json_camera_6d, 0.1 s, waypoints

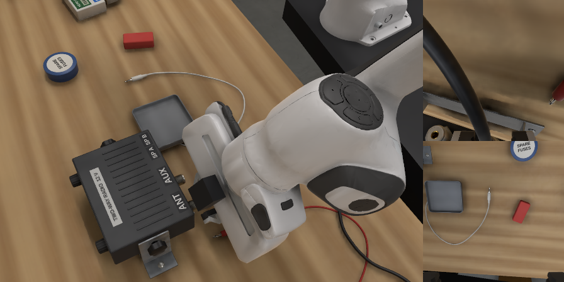R -145 -311 618, -8 67 74, -46 -68 57, 80. L -10 88 629, -54 46 71, 42 87 -24, 27. Camera 619, 3 -57 -82
{"right": {"position": [-0.145, -0.311, 0.618], "rotation": [-0.882, 0.300, -0.364, -0.465, -0.680, 0.566], "gripper": 0.080}, "left": {"position": [-0.010, 0.088, 0.629], "rotation": [0.728, -0.170, 0.664, 0.424, 0.873, -0.241], "gripper": 0.027}}

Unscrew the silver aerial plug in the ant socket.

{"right": {"position": [-0.146, -0.311, 0.618], "rotation": [-0.882, 0.299, -0.365, -0.465, -0.681, 0.566], "gripper": 0.080}, "left": {"position": [-0.012, 0.083, 0.628], "rotation": [0.822, -0.004, 0.569, 0.452, 0.613, -0.648], "gripper": 0.027}}
